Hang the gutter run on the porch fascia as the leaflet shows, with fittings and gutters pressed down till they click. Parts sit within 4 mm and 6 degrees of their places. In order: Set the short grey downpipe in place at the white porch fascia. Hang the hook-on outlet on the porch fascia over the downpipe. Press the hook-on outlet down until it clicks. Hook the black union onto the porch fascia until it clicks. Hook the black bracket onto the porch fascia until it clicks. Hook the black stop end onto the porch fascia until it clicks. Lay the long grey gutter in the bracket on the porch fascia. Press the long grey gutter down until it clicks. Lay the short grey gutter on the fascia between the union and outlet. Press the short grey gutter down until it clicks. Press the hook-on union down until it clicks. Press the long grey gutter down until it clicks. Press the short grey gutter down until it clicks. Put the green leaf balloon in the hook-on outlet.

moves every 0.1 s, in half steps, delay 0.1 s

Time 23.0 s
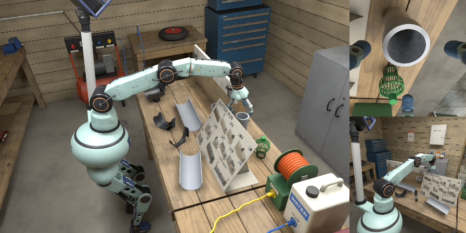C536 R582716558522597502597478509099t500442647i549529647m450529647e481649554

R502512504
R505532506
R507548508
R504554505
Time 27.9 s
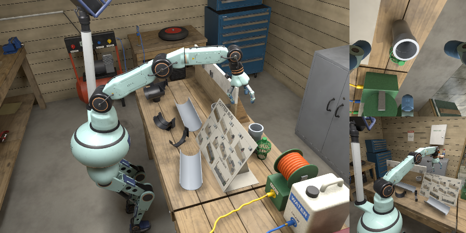C536 R579690545525597494596476511099t500442647i549529647m450529647e477639550

hold
B500496499
B501490498
B503483496
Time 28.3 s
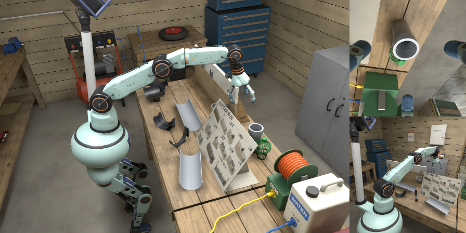C536 R579689544525597494596476511099t500442647i549529647m450529647e478640548

B504476495
R502502497 B505471494
B505468494
B505467493
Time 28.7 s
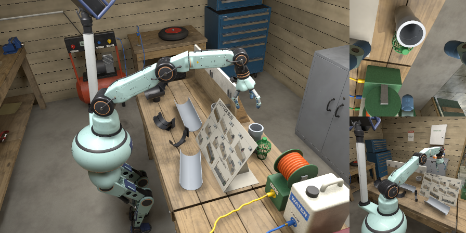C536 R585690529525597494597476509099t500442647i549529647m450529647e483640536

B505467493
B505470494
B504473495
B503478495
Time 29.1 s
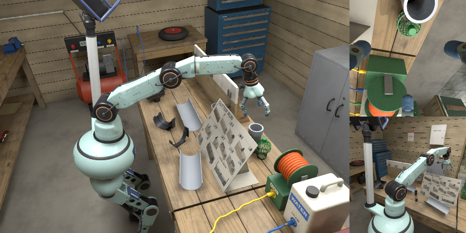C536 R591690514524597493597476508099t500442647i549529647m450529647e489640523

B502484496
B502491498
hold
hold
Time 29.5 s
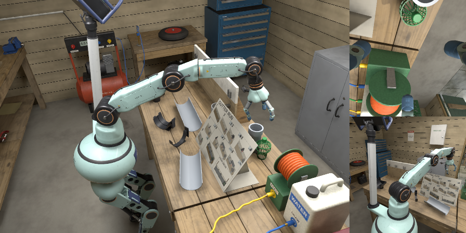C536 R592690508524597493597476507099t500442647i549529647m450529647e491640518

hold
hold
hold
hold
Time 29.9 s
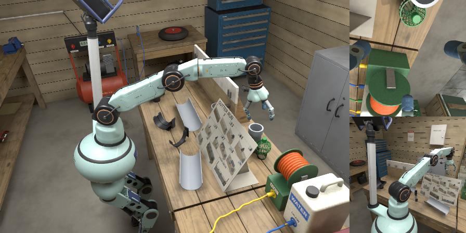C536 R592690508524597493597476507099t500442647i549529647m450529647e491640518

hold
R501520517499492502500
R500544536499482502500
R501564553499474502500
R499572562499470502500
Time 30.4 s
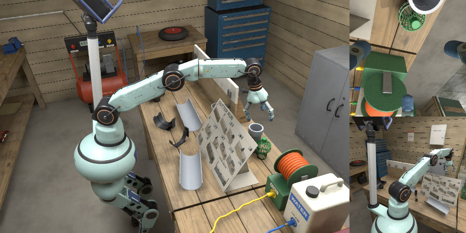C536 R592696513524597495596477516099t500442647i549529647m450529647e490638521

R500576565498470503500
R501574563498470503500
R501562553499474502500
R501544539500480500500
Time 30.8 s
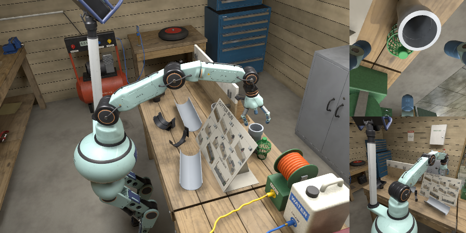C536 R592712527522597498591480537099t500442647i549529647m450529647e492642526

R498524521
hold
hold
hold
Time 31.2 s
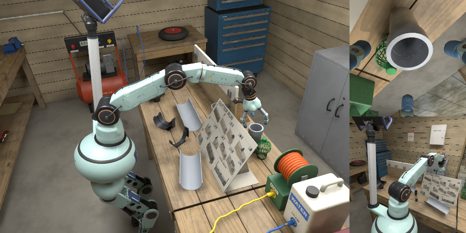C536 R592717531523597500588480543099t500442647i549529647m450529647e492642527

R506522499
R510542499
R513552502
R512550501
